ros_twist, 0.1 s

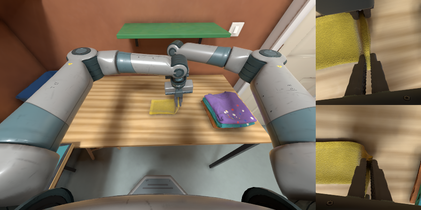R 641 -129 91, -13 -15 -98, -5 -99 16, 9. L 546 -123 91, 12 -16 -98, -5 -99 16, 9. Base. Head 0 49. Camera 135 -2 555, 66 0 -75, 0 -100 0

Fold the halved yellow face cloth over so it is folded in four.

right_twist: {linear: {x: 0.004, y: 0.124, z: 0.006}, angular: {x: -0.40, y: -0.02, z: -0.02}}
right_gripper: {position: 0.005}
left_twist: {linear: {x: 0.001, y: 0.125, z: 0.004}, angular: {x: -0.48, y: 0.10, z: -0.02}}
left_gripper: {position: 0.005}
cmd_vel: {linear: {x: 0.000, y: 0.000}, angular: {z: 0.00}}
head: {pan: 0.00, tilt: 0.00}
